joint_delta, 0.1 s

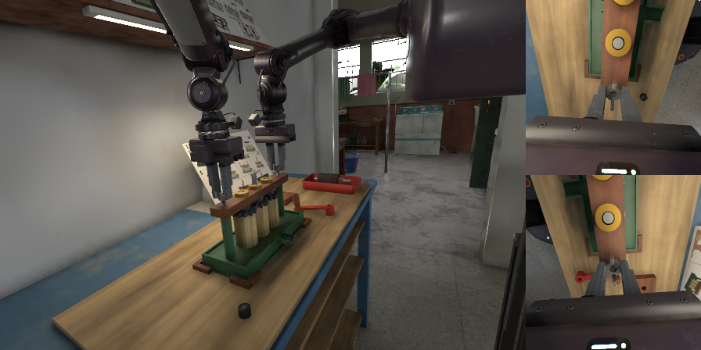R joints 101 28 -115 99 -69 6 72, 471 -115 199, 0 0 -100, 100 -3 0, 21. L joints 100 32 -114 99 -70 6 65, 478 136 200, -1 0 -100, -100 3 1, 21. Torso joints 863. Base. Camera 119 543 376, 51 -82 -26, -86 -50 -8

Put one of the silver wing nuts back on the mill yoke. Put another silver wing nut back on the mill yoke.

R495502498498506496494480 L496501498501506491500479 B500500500
